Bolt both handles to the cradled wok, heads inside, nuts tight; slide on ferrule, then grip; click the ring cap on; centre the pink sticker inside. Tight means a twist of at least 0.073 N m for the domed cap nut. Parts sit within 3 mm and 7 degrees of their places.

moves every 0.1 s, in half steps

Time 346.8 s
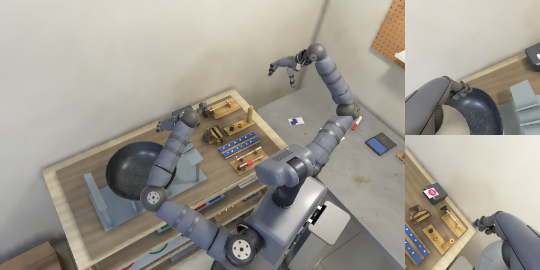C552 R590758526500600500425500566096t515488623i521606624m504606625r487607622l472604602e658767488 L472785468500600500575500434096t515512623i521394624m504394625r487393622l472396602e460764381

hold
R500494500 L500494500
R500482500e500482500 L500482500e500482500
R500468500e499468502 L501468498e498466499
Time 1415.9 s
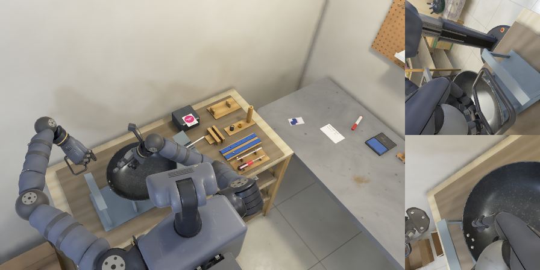C552 R415800436426546451495569572096t516488623i524606624m506606626r490540566l479539560e518807436 L383791442524585547443473578004t516466624i516440625m506455563r490457556l478458551e371742364

hold
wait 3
R498510499505498504500t500511501i500494501m500494499 L505512489493502501500t506463481i508537479
R496522500511494509500t500517501i500488501m500488499 L511528476486502502500
R496536500518492515500t499516501i500487501m500488500 L516546464477504503500t506462480i508538478
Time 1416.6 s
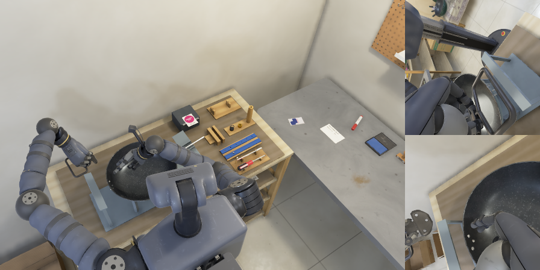C552 R415802436425545451491566574086t516498624i524599625m506600625r490540566l479539560e520809435 L384794439524587543444477579004t516466624i516440625m506455563r490457556l478458551e371743364

R494544499523490517500t499514500i500488500m501487500 L519556454470504504500
R492548499526488520500t500514500i500488500m501487500 L522562451467504505500
R491548500526488520500t500513500i500489500m500488500 L522562451469506506500
R491550500524488520500t500512500i500488500m500488500 L518552460476504505500
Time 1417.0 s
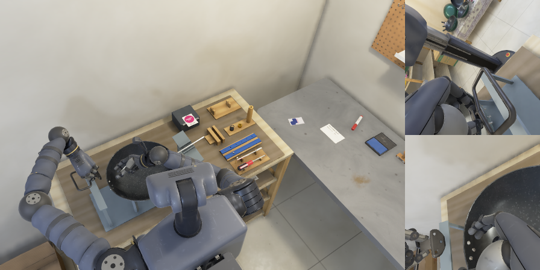C552 R413812436423543453476549584053t515515624i524583626m507583625r490540566l479539560e528815430 L389807428522595521447494585004t516466624i516440625m506455563r490457556l478458551e371748365

R493550501524490520500t500509500i500488500m500488500 L510534472481502503500
R492548499526490520500t500508500i500488500m500488500 L505518485
R492546499524490520500t500501500i500498500m500499500 L502504495497502501500
R496538500519490517500t501514496i499492498m500493498r500500498l500500498
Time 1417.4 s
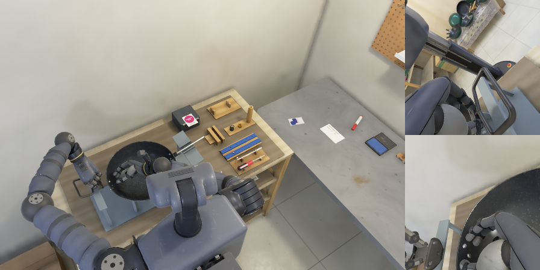C552 R411823436421540454463529588031t515525624i524571626m506571625r490540566l479539560e535820425 L390812424521597512448500586004t516466624i516440625m506455563r490457556l478458551e372750366

R497528501514494513500t500503500i500496500m500496500r500500501l501500500 L502498501500500500500
R497514501508498506500t501511497i499492498m500492498r500500499l500500499
Rt500496502i500500501m500499501r500500501l500500501
R500500500500500500500t501507498i500496499m500496499r500500499l500501500
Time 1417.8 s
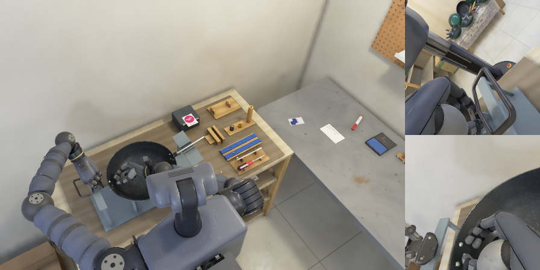C552 R410826436420539454459521589016t516533622i523564624m506565624r490540565l479539559e537821423 L390812424521597512448500586004t516466624i516440625m506455563r490457556l478458551e372750366

Rt502518494i499491498m499491497r500501498l500501498
Rt499495501i500501500m500501501r500500501l500500501
hold
Ri501507502l500500501
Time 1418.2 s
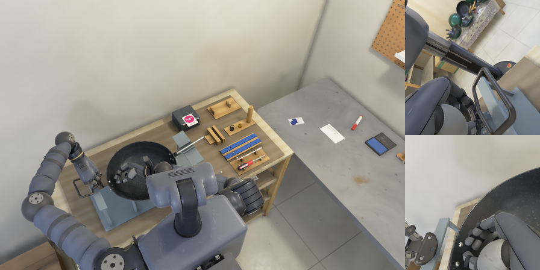C552 R410826436420539454459521589016t515533623i523564624m506564625r490540566l478539559e537820423 L390812424521597512448500586004t516466624i516440625m506455563r490457556l478458551e372750366

Rl501500500
hold
hold
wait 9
L498500499t504462480
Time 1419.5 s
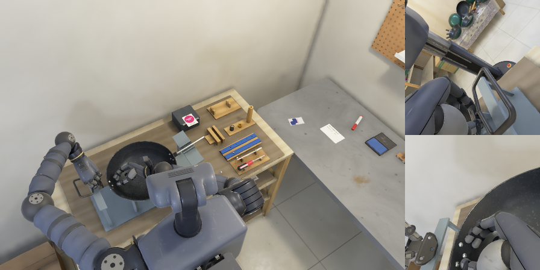C552 R410826436420539454459521589024t515527624i524566625m506566625r490540566l479539559e537820423 L390812424521597513448500586004t516466624i516440625m506455563r490457556l478458551e372750366

hold
hold
hold
Rm497491501
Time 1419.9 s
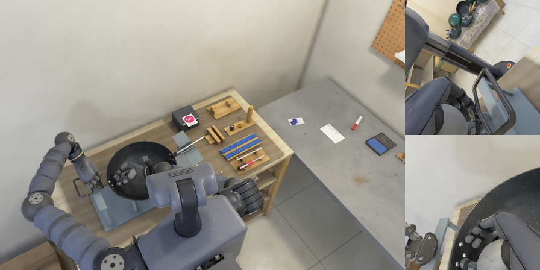C552 R410826436420539454459521589024t515527624i524566625m506566625r490540566l479539559e537820423 L390812424521597512448500586004t515466624i516440625m506455563r490457556l478458551e372750366

hold
Rm498490499
Rm500495499
hold
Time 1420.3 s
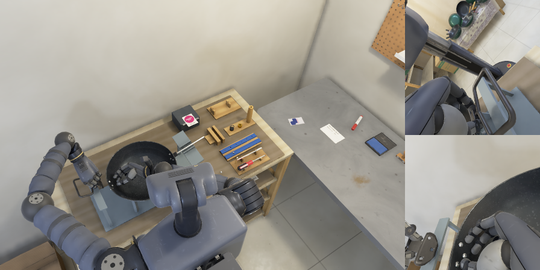C552 R410826436420539454459521589018t515527624i524566625m504555625r490540566l479539559e537820423 L390812424521597512448500586004t515466624i516440625m506455563r490457556l478458551e372750366

hold
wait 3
R495500496500502500500 L502512501
R492502494502504501500 L502528501
R489506491502504501500 L504538502
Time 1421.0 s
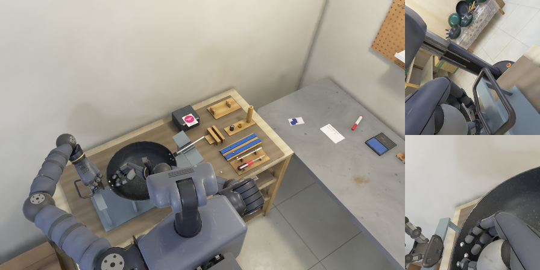C552 R409827435419539456460520590018t515527624i524566625m504555625r490540566l479539559e536821422 L390816424521597512448500586004t515466624i516440625m506455563r490457556l478458551e372751366

R487508490502504501500e488508488 L505538502t506463480i508538477
R490506493 L507530503
R494502495 L507520503
R495502496 L506514505
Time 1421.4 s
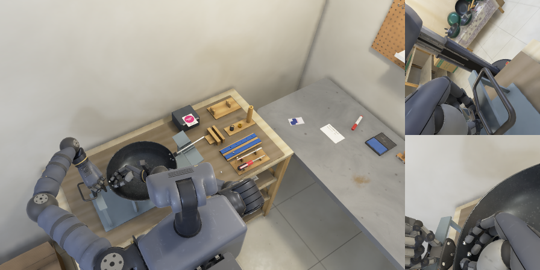C552 R407828434419539457462519590018t515527624i524566625m504555625r490540566l479539559e534823420 L391822425521597512448500586003t515466624i516440625m506455563r490457556l478458551e373755368

R497502497 L509514504
R496502498 L509512504
L508510506
L508508506
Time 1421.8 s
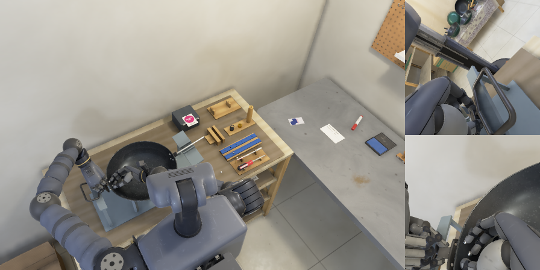C552 R406828434419539457462519590018t515527624i524566625m504555625r490540566l479539559e533823420 L393825426521597512448500586003t515466624i516440625m506455563r490457556l478458551e374757369

L508508506
L506506505
L506506505
hold
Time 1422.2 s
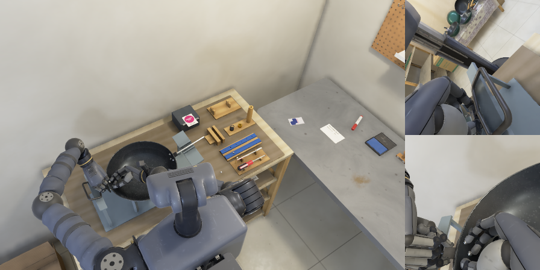C552 R406828434419539457462519590018t515527624i524566625m504555625r490540566l479539559e533823420 L395826427521597512448500586004t515466624i516440625m506455563r490457556l478458551e375758370

hold
hold
R500502500500502500500 L499500502500502500500
R500504500
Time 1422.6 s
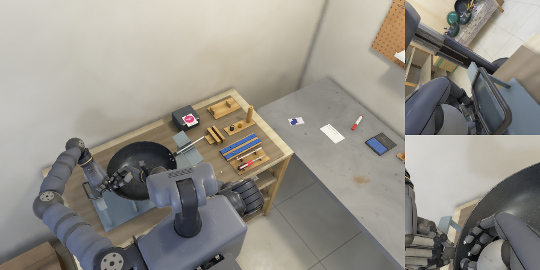C552 R406829434418539458462519591018t515527624i524566625m504555625r490540566l479539559e533823419 L395826428521597512449500586004t515466624i516440625m506455563r490457556l478458551e376758371

L501502503
L502504501501500498500
hold
R498500499 L499502502503500499500
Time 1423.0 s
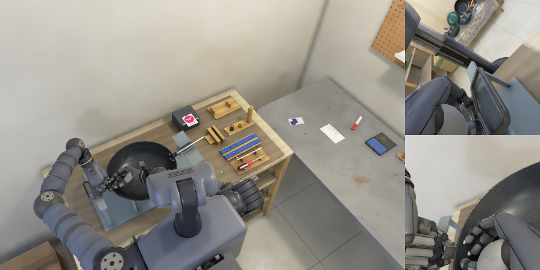C552 R406829434418539458462519591018t515527624i524566625m504555625r490540566l479539559e533823419 L395827428522597512449500586004t515466624i516440625m506455563r490457556l478458551e376758371

L499500502503500499500
L499500502502500496500
L500498500
hold
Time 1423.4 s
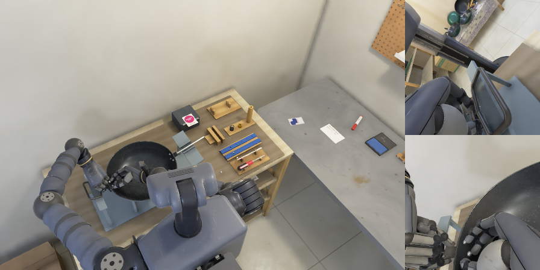C552 R406829434418539458462519591018t515527624i524566625m504554625r490540566l479539559e533823419 L395826428523596513449500586004t516466624i516440625m506455563r490457556l478458551e376758371

L501500498503500499500
hold
L502502501501500498500
L501502503501500498500
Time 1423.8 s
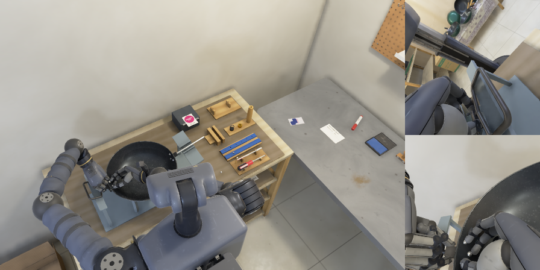C552 R406829434418539458462519591018t515527624i524566625m504555625r490540566l479539559e533823419 L395827428524596514449500586004t516466624i516440625m506455563r490457556l478458551e375759370

L499502502501500498500
L499500502501500498500
R498502499 L500498500501500498500
L499498497503500499500
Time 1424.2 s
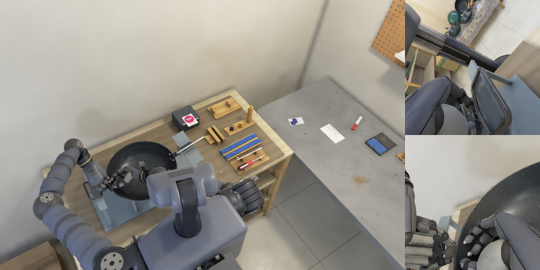C552 R406829434418539458462519591018t515527624i524566625m504555625r490540566l479539559e533823419 L395826428526596515449500586004t516466624i516440625m506455563r490457556l478458551e376759371

L501500498503500499500
L501500498501500498500
L503502499
L501502503502500496500
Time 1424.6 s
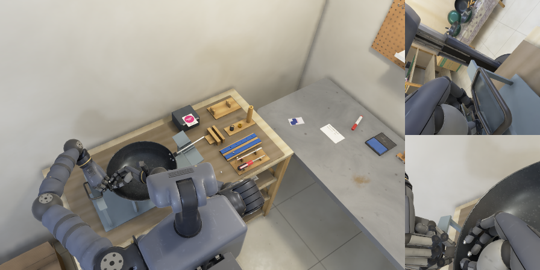C552 R406829434418539458462519591018t515527624i524566625m504555625r490540566l479539559e533823419 L396827428527595516449500586004t516466624i516440625m506455563r490457556l478458551e375759370

hold
L497500501
L499498502501500498500
Rm500499499 L500498500
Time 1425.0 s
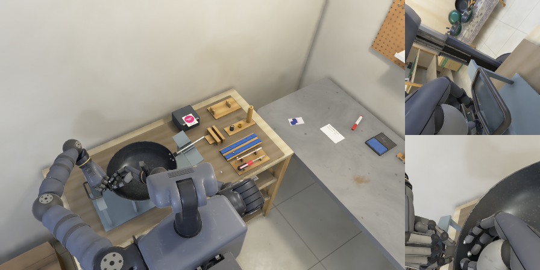C552 R406829434418539458462519591018t515527624i524566625m504555625r490540566l479539559e533823419 L395826428528595516449501586004t515466624i516440625m506455563r490457556l478458551e375759370

L503500499503500499500
L503500499503500499500
Rm500500501
Rm500501501 L502500501502500496500
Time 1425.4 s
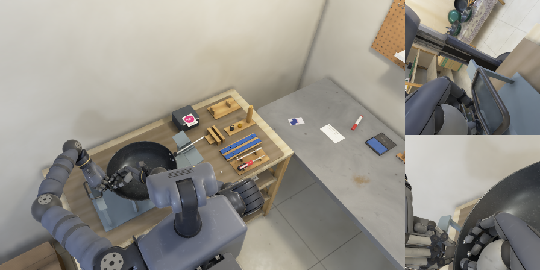C552 R406829434418539458462519591018t515527624i524566625m504554625r490540566l479539559e533823419 L396826428529594517449500586004t516466624i516440625m506455563r490457556l478458551e375759369

L499502502502500495500
L499500502503500493500
L500500500505500494500
L502500501505500494500
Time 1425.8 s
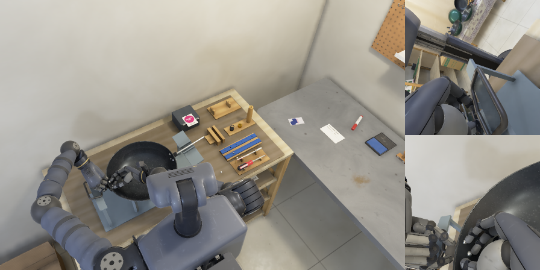C552 R406829434418539458462519591018t515527624i524566625m504555626r490540566l479539559e533823419 L396826428533592520449500586004t516467624i516440625m506455563r490457556l478458551e374760368

Rm500499500 L502500501503500493500t506462481
L502500501502500495500
hold
hold
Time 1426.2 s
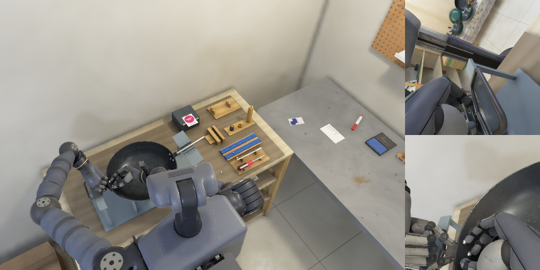C552 R406829434418539458462519591018t514527624i524566625m504554626r490540566l479539559e533823419 L396826428536591521450500586004t516467624i516440625m506455563r490457556l478458551e374761368

Rm500500499 L502500501
L500500500500500500500
L499498502496502498500
L499498502495504498500
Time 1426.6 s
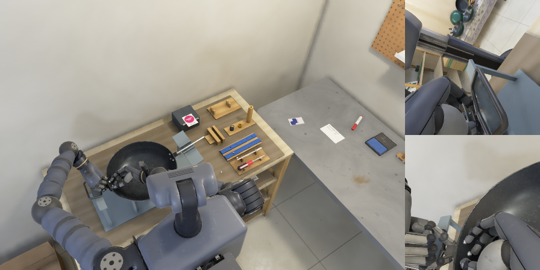C552 R406829434418539458462519591018t514527624i524566625m504554625r490540566l479539559e533823419 L396826428537591519451502587004t516467624i516440625m506455563r490457556l478458551e374761368

L499500502495504498500
L499500502496502498500
L500500500500500500500
Rm500499500 L502500496505496502500
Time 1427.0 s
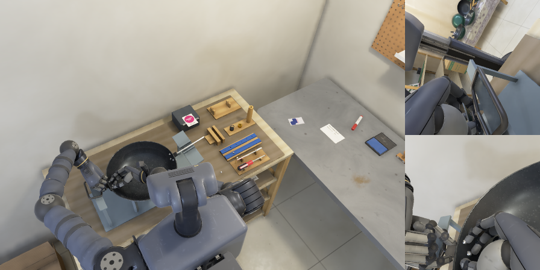C552 R406829434418539458462519591018t515527624i524566625m504555625r490540566l479539559e533823419 L396826429537591517452503587004t515467624i516440625m506455563r490457556l478458551e376762370

Rm500499501 L502500496508494506500
Rm500498501 L502500496508494506500
Rm500499500 L502502496507496503500e487488485
L501502498506496501500
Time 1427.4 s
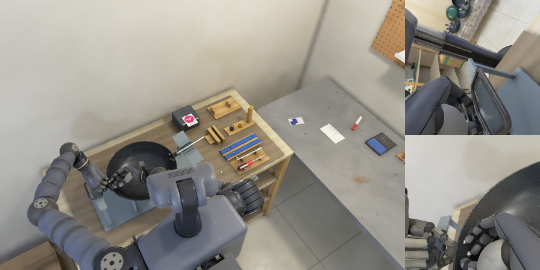C552 R406829434418539458462519591018t515527624i524566625m504555626r490540566l479539559e533823419 L396826428534591524448496586004t516467624i516441625m506455563r490457556l478458551e372760366

Rm501498497 L498500499502498501500
L497500501498502499500t507461480i508536479
Rm501498497 L497500503495504498500
Rm500500499 L498500505494504495500
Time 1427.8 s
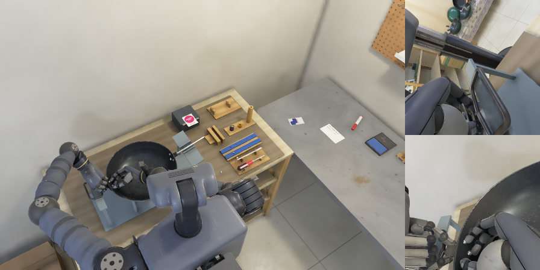C552 R406829434418539458462519591017t515527624i524567625m505553623r490540566l479539559e533823419 L396826428535591521450499586004t516467624i516441625m506455563r490457556l478458551e373760367

Rm499501501 L498500504494504495500
Rm499502502 L499500502495504498500
L500500500498500499500
L502500496504496502500
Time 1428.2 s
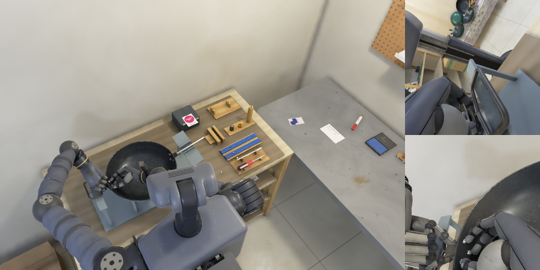C552 R406829434418539458462519591018t515527624i524567626m504555625r490540566l479539559e533823419 L396826429536591519450502587004t516467624i516441625m506455563r490457556l478458551e375760369

L502500496
hold
hold
Lt505469487i506529486
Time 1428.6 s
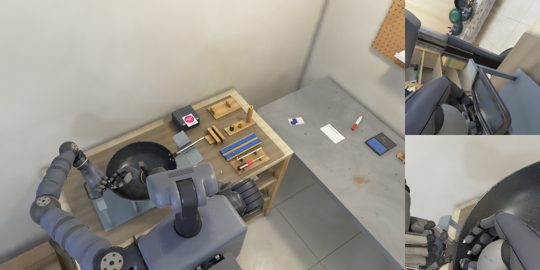C552 R406829434418539458462519591018t515527624i524567626m504555625r490540566l479539559e533823419 L396826428536591521450500586004t516467624i516441625m506455563r490457556l478458551e374760368

Lt502489497i502510497
Lt500501500i500499500
Lt500502500i500498500
Lt500503500i499497500
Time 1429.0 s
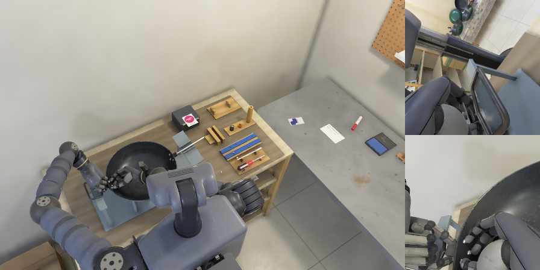C552 R406829434418539458462519591018t515527624i524567626m504555625r490540566l479539559e533823419 L396826428536591521450500586008t516470624i516438625m506455563r490457556l478458551e374760368

Lt500504500i499497500
Lt500508500i500492500m500500502r500502504l500502504
Lt500505500i500495500m500501507l500501503
Lm500501505r500502507l501502506
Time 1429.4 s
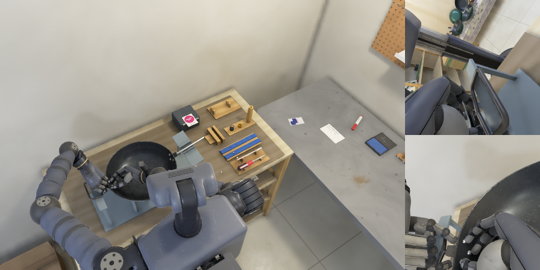C552 R406829434418539458462519591018t515527624i524567626m504555625r490540566l479539559e533823419 L396826428536591521450500586017t515476624i515431625m507456567r490459559l478460554e374760368

Lm500500506r500500504l501500503
Lm500500505r500500504l500500503
Lm500500505l500500502
Lm500500502r500500502
Lm500500501r500500502
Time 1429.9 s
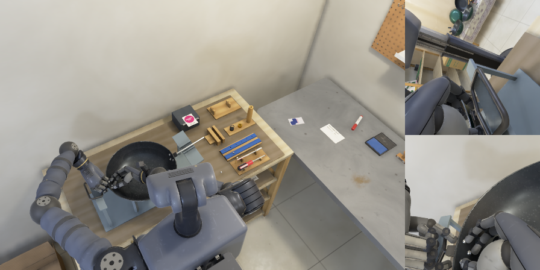C552 R406829434418539458462519591018t515527624i524567626m504555625r490540566l479539559e533823419 L396826428536591521450500586017t515476624i515431625m507457573r490459565l478460558e374760368

Ll501500501
Lr500501501
L498494499
L495486498
L492478494
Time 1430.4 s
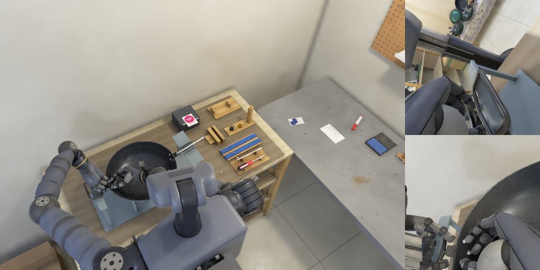C552 R406829434418539458462519591018t515527624i524567626m504555625r490540566l479539559e533823419 L395824428536591520450500586017t515476624i515431625m507457574r490460566l479460559e373759368

L488470492l500501501
R504496502 L484462491
R511492505 L485458489502500496500
R518486508 L500458480509494484500
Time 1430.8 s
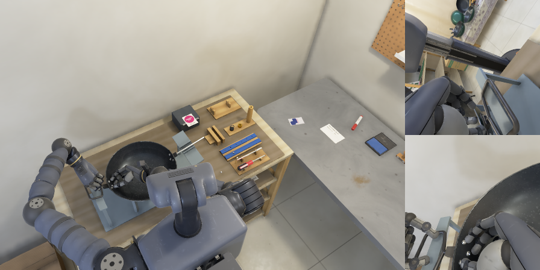C552 R408828434418539458462519591018t515527624i524567626m504555625r490540566l479539559e534823419 L393816426538590522449500586017t515476624i515431625m507457574r490460566l479461560e371756365

R523480513 L517460472518484469500
R530460516 L531460466525474454500
R536440518 L539454467528466447500t500499500
R546430521 L542440475528460447500
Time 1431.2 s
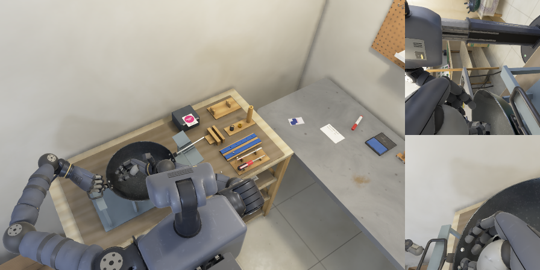C552 R414818438418539458463519591018t515527624i524567626m504555625r490540566l479539559e539820423 L400806420557567548433505574017t515476624i515431625m507457574r490460566l479461560e361759345

R555428520e541470536 L540426483525454450500
R560430518e548466535 L534416493518446451500
R560434518e548466530 L524414500508442453500
R549448513e540472523 L514418508499442453500
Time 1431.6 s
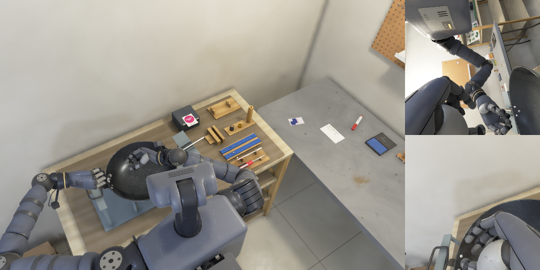C552 R427803442418539458463519591018t515527624i524567626m504555625r490540566l479539559e548814431 L406787420550542576413525543016t516475624i515431625m507457574r490460566l479461560e357762322

R533462508e528478517 L506426516492442455500
R517480506 L497438521485442456500
L492452523478444457500
L489468524471448456500
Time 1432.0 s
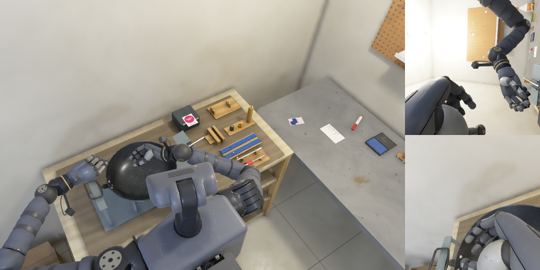C552 R430800443418539458463519591018t515527624i524567626m504555625r490540566l479539559e552811433 L405774425528541587417556501016t516475624i515431625m507457574r490460566l479461560e358761309

L487482523467450457500
L484496521464452458500
L483506519462452459500
L484516517459454460500
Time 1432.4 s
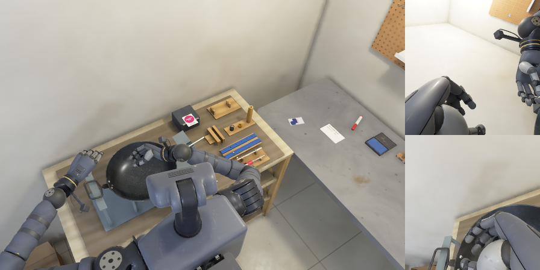C552 R430800443418539458462519591018t515527624i524567626m504555625r490540566l479539559e552811433 L401775429513558580446572456016t516475624i515431625m507457574r490460566l479461560e358759305

L485526513458456461500
L485536509457454463500
L488544503455454464500e495476520
Re500498500 L489550495454454466500e497484525
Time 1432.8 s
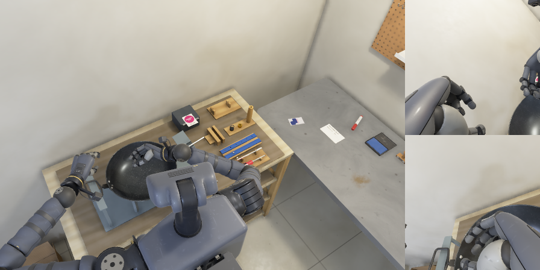C552 R430800443418539458462519591018t515527624i524567626m504555625r490540566l479539559e552811433 L398784430509579561487561422016t516475624i515431625m507457574r490460566l479461560e357752309

L489554491453452468500
L488554483455450473500
R500498500 L489554475454448479500
L487552470455446484500
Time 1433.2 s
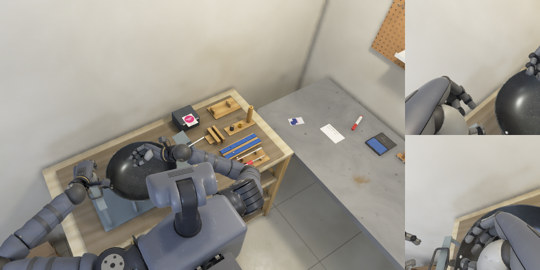C552 R430800443418539458462519591018t515527624i524567626m504555625r490540566l479539559e552811433 L395796425508594534529530409016t516475624i515431625m507457574r490460566l479461560e357750315

L485548465456444487500e501482551
L482538457459440495500
L479528453461440504500
L481520459468450508500
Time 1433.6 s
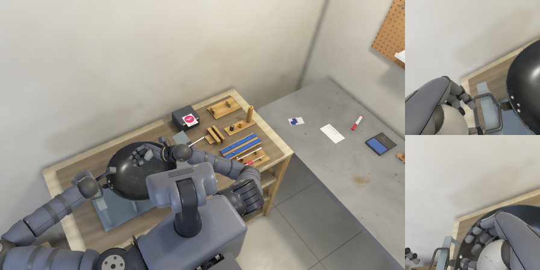C552 R430800443418539458462519591018t515527624i524567626m504555625r490540566l479539559e552811433 L391805414502600508567504426016t516475624i515431625m507457574r490460566l479461560e357747326

L485514471478464505500
L491508485488482503500
L497502497495494502500
hold
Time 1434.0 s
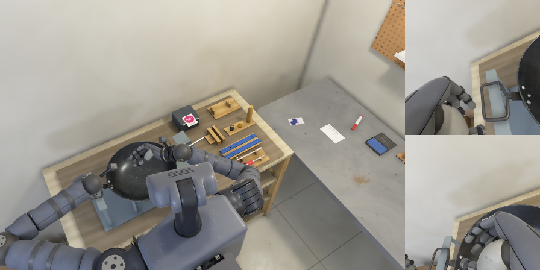C552 R430800443418539458462519591018t515527624i524567626m504555625r490540566l479539559e552811433 L390806411500600500576500434016t516475624i515431625m507457574r490460566l479461560e358747332

hold
L500500500
hold
Lt500501500i500498501
Lt499509502i499489502
Lt499522501i499476501
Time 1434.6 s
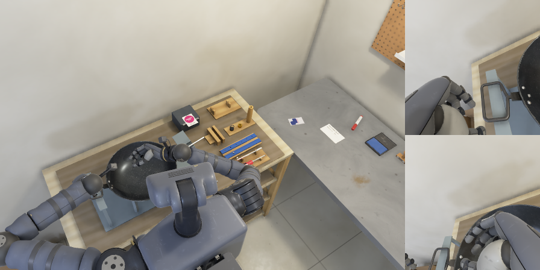C552 R430800443418539458462519591018t515527624i524567626m504555625r490540566l479539559e552811433 L390806411500600500575500434025t515481626i515424627m507457574r490460566l479461560e358747332

Lt500531499i500470498
Lt501527497i501475496
hold
Lt500507498
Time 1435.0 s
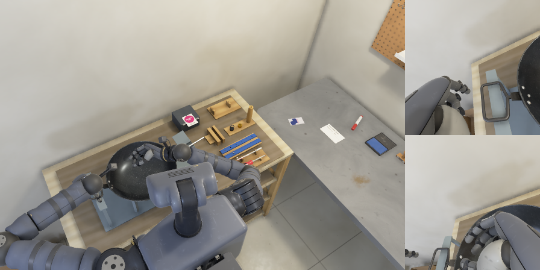C552 R430800443418539458462519591018t515527624i524567626m504555625r490540566l479539559e552811433 L390806411500600500575500434070t516511623i515395624m507457574r490460566l479461560e358747332

Li500499500
hold
hold
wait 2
Rt501498501i500504501m500498499
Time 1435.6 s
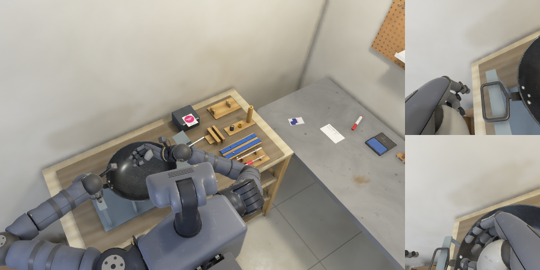C552 R430800443418539458462519591018t515527624i524567626m504555625r490540566l479539559e552811433 L390806411500600500575500434071t515512623i515394624m507457574r490460566l479461560e358747332

Rt500487502i498515502m501490489
Rt500473501i497529501m502485470
Rt500468499i494531498m502489461
Rt500473497i494523496m501500464
